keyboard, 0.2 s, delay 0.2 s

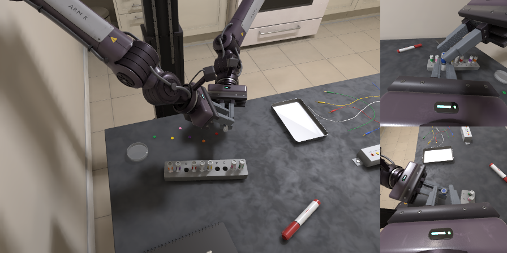R 89 514 488, 74 64 21, 27 0 -96, 26. L 92 547 492, -8 21 -98, -100 0 8, 11. Camera 642, -1 75 66, 100 1 0

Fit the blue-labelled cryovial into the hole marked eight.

R> x19 L> x5
